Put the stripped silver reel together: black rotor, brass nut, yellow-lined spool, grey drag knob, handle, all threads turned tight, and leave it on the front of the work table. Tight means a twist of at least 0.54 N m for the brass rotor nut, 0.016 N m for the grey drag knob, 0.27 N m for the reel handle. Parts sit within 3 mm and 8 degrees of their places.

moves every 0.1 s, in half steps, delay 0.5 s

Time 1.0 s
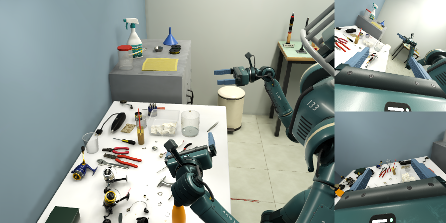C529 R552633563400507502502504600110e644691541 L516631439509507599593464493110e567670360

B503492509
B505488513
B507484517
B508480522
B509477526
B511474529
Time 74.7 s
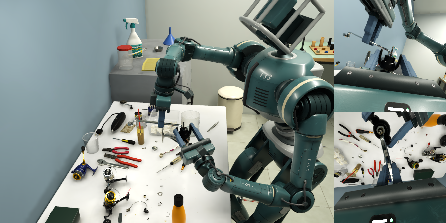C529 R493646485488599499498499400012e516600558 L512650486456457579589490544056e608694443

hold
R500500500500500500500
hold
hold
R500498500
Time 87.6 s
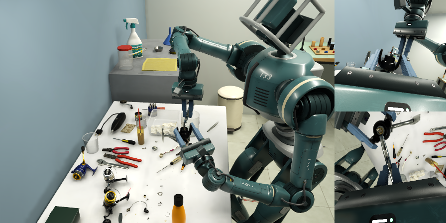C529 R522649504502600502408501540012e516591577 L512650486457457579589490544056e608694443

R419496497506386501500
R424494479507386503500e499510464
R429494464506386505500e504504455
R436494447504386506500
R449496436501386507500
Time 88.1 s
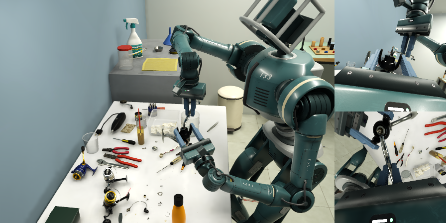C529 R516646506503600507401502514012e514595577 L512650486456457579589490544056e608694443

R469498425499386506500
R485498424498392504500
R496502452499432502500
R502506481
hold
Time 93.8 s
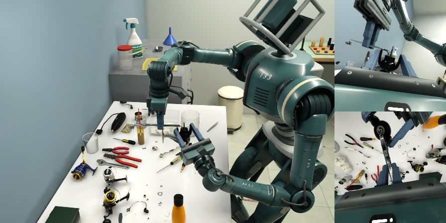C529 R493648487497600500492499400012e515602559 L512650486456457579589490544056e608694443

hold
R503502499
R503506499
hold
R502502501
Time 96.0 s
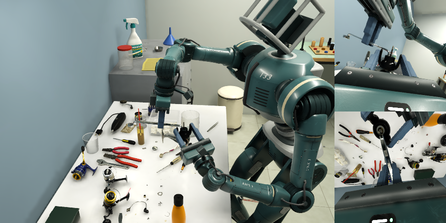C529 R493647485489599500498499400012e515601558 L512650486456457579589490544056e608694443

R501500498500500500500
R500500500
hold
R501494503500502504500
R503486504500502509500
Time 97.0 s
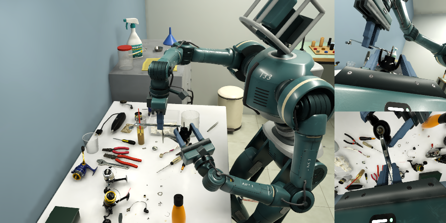C529 R493648487495600500491499400012e515603559 L512650486457457579589490544056e608694443

R500500500500500500500
hold
R503502499
R504504500
hold
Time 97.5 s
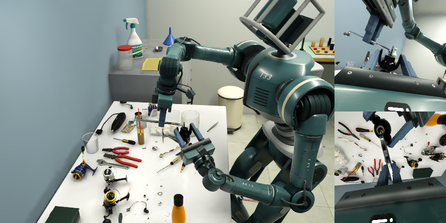C529 R493645485485599499500499400012e516600559 L512650486457457579589490544056e608694443

R502502501
hold
hold
R496500503
R491502505501500498500
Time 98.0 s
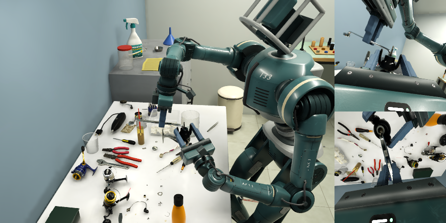C529 R494645485484599499500499400012e515600559 L513650486457457579589490544056e608694443

R491502500
R494500495
R496498498
R497500505499504502500
R498502508500504500500
R498504504501502498500
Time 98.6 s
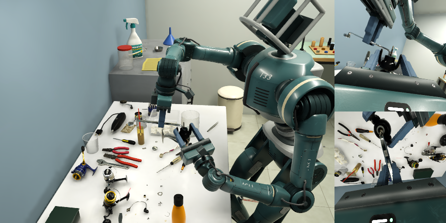C529 R493646485486599499499499400012e515601559 L512650486456457579589490544056e608694443

R501508503501502494500
R500510504501504489500
R499512506501506485500
R499512506501508485500
R500508504500506491500
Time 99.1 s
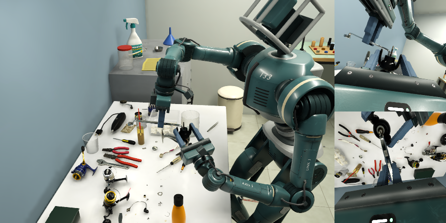C529 R493646486487599500497499400012e515601559 L512650486456457579589490544056e608694443

hold
hold
hold
R498494499
R499490497500498500500
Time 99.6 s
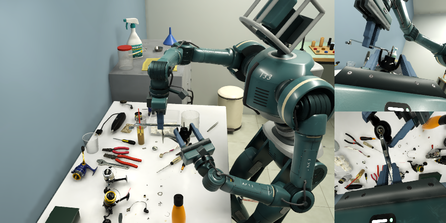C529 R493649487500600500492500400012e515604558 L512650486456457579589490544056e608694443

R501492494499494497500
R499498493498492495500
R500500496500494496500
R501500498
hold
hold
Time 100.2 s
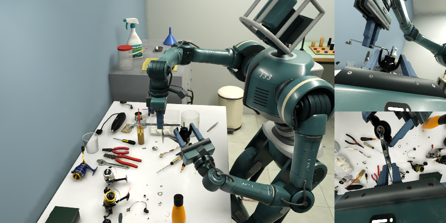C529 R493648486500600500493500400012e515604557 L512650486456457579589490544056e608694443

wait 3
R501494498500498509500
R499490497499496520500
R502488496500496522500
R505490498499496520500
R505494498498498513500
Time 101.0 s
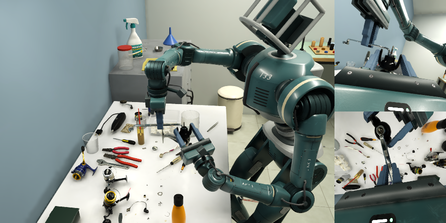C529 R493648486502600500496500400012e515604556 L512650486456457579589490544056e608694443

R503502499
hold
R500502500
hold
hold
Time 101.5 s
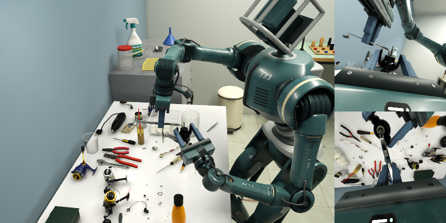C529 R493645485486599499500499400012e515600559 L512650486456457579589490544056e608694443

R496500503
R491500505501500503500
R489500499
R494500495
R496500498
R497500505499502502500
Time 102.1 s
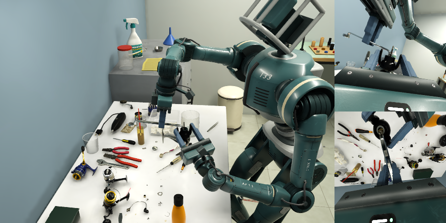C529 R493646485486599499500499400012e515601559 L512650486456457579589490544056e608694443

R497502505500504500500
R498504504501504498500
R499508502501502494500
R500510504499504488500
R499510506500508487500
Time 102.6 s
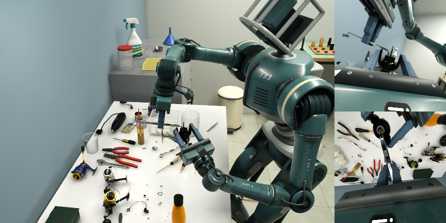C529 R493646485486599500500499400012e515601558 L512650486456457579589490544056e608694443

R499510506500510487500
R500506504500506491500
R499502502
hold
hold
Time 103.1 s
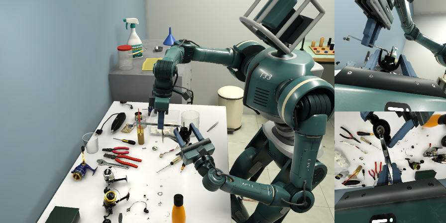C529 R493648486493600499495499400012e515603558 L512650486456457579589490544056e608694443

R508500535500546500500e492486536
R519498567502594501500e486484571
R534498572501608498500e489488579
R548498563502608496500e495484566
R563498550504608497500
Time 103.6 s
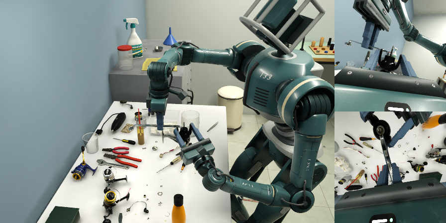C529 R493649487499600500492499400012e515604558 L512650486456457579589490544056e608694443

R570496538503608499500
R576498521503608499500
R579498507504608497500
R578496486502608496500e511468485
R569496476501602498500e515464474
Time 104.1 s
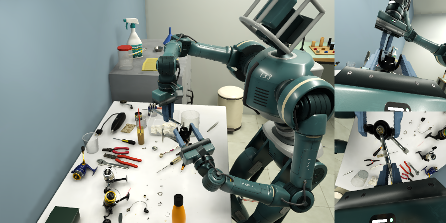C529 R503649503500600501413500451012e513599577 L512650486457457579589490544056e608693443

R543498480501564498500
hold
R501500498
R501500498500502500500
R501498498
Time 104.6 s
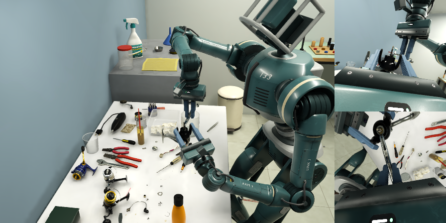C529 R524649503502600501412501548012e516592578 L512650486457457579589490544056e608694443

hold
hold
hold
R500494500503500499500
R495488502504492497500
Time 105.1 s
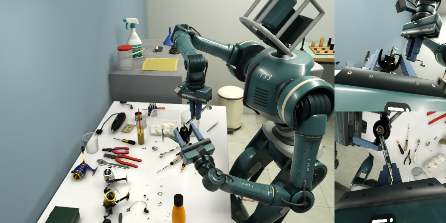C529 R526649502503600501418502557012e516591577 L512650486457457579589490544056e608694443

R467488513505452498500
R438494523505410498500
R422496516505390498500
R419496499506386501500
R422496478507386503500e499512466
R427494463506384505500e504504455
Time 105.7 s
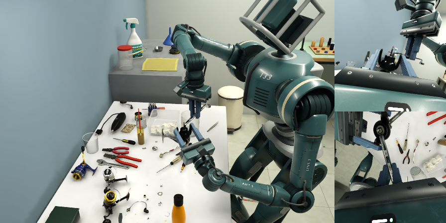C529 R523647504504600504410501543012e516592576 L513650486456457579589490544056e608694443

R438494448504384506500e506502450
R451496436501386507500
R466498426499386506500
R483500425498394504500
R496502452499434502500
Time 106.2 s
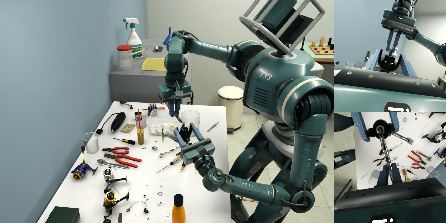C529 R501646502494599510419501441012e514597570 L512650486456457579589490544056e608694443

R502504481499476502500
hold
R502502501
hold
hold
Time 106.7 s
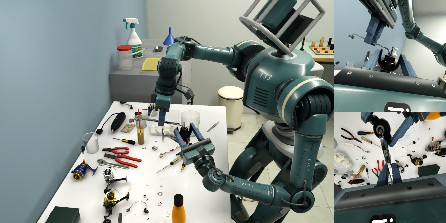C529 R493645485485599501498500400012e516600558 L512650486456457579589490544056e608694443

R496502503498500499500
R491502505499500497500
R491500500
R494500495
R496500498
R497500505501502503500
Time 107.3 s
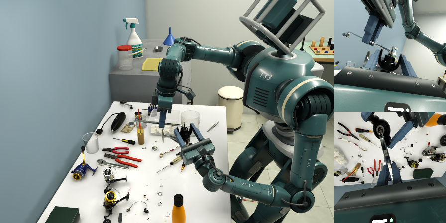C529 R493646485486599499500499400012e516600559 L512650486456457579589490544056e608694443

R499502506500504500500
R498504504501502498500
R499508502501502494500
R500510504501504489500
R499512506500508487500
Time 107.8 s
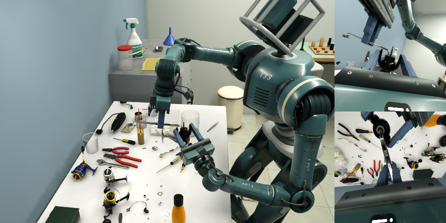C529 R493646485487599499499499400012e516600558 L512650486456457579589490544056e608694443

R499512506500510487500
hold
R500502500
R500500500500500500500
hold
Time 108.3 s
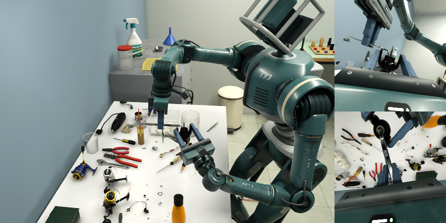C529 R493648486496600500494499400012e515603558 L512650486456457579589490544056e608694443

hold
hold
R500494500
R501490498
R500492496499494497500
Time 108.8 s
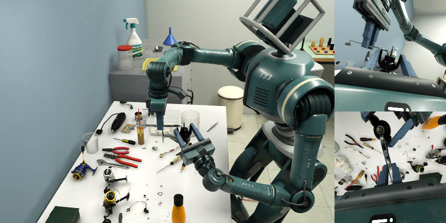C529 R493649487501600499492500400012e515604558 L512650486456457579589490544056e608694443

R500498496499490493500
hold
R501500498
hold
hold
hold
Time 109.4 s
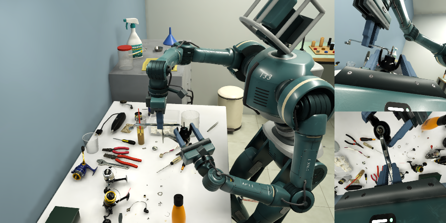C529 R493648486502600499495499400012e515604557 L512649486456457579589490544056e608694443

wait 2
R499494497500498509500
R500490496499496520500
R504486497500496522500
R505488498501496521500
R504496497500496513500
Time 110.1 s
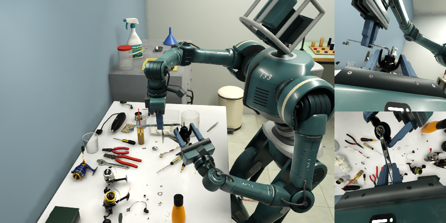C529 R493648486503600499496499400012e515604557 L512650486456457579589490544056e608694443

R503504499
hold
hold
hold
R495500502
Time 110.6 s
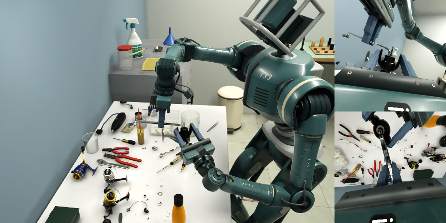C529 R493646485486599499500499400012e516600558 L513650486457457579589490544056e608694443

R491500505499502502500
R492500498
R494500495501500503500
R496500498
R497502505
R497502505500504500500
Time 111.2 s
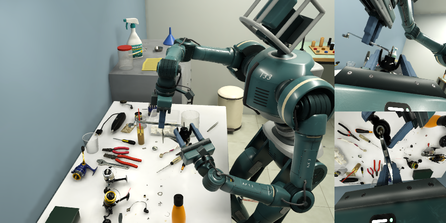C529 R493646485487599499500499400012e515600559 L512650486456457579589490544056e608694443

R498504504501504498500
R499508502501504494500
R498510504501504489500
R499512506500506487500
R499510506498510486500
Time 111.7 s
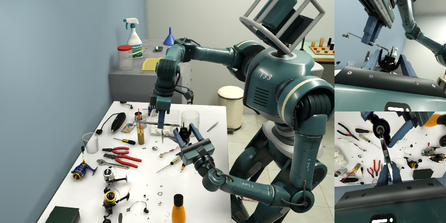C529 R493646485487599499499499400012e515601558 L512650486456457579589490544056e608694443

R500506504
hold
R500500500
hold
R500500504500508500500
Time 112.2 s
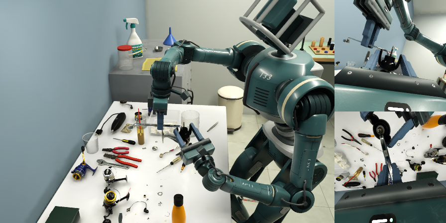C529 R493649486497600500494500400012e515604558 L512650486456457579589490544056e608694443

R508500535503548499500
R516498563503590499500
R533498571500606500500
R547498564503608499500
R562498552504610497500e502474556
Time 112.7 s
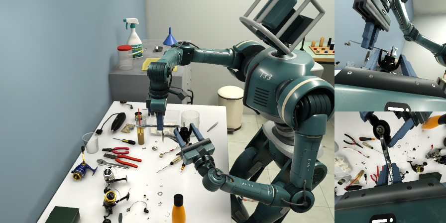C529 R492649487499600499491499400012e515604559 L512650486456457579589490544056e608694443

R570498538503610499500e505472545
R578498522503610499500e508474526
R581498508504610497500e508474506
R578496486501610498500e511468485
R570496474501604498500e513466473
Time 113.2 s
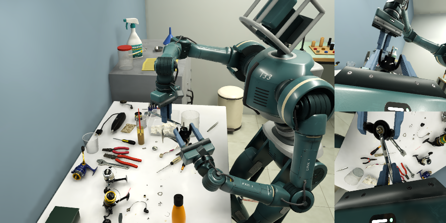C529 R501649502500600500419500442012e513600577 L512650486457457579589490544056e608694443

R543492479504564497500
R508488493504516497500
R468488511504456497500
R436492523505410498500
R422496516507392499500
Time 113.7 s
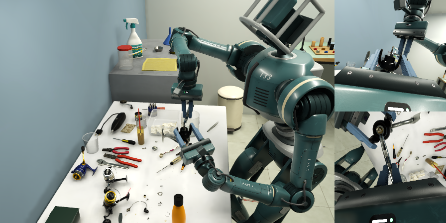C529 R522649504502600501408501540012e515592578 L512650486456457579589490544056e608694443

R420496500506390501500
R423496481505388503500
R429496464506388505500e503506457
R438494448504388506500e507500448
R451494436501388507500
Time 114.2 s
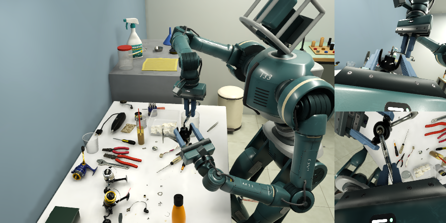C529 R516647506503600506401502515012e514595577 L512650486456457579589490544056e608694443

R466496428499386506500
R483498425498392504500
R496502447498428504500
R503506479499472502500
hold
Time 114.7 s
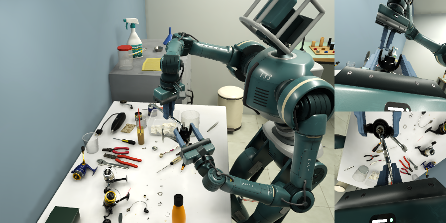C529 R497646497491599508440501420012e515598565 L512650486456457579589490544056e608694443

hold
hold
R495500502
R491500505499500502500
R491500500
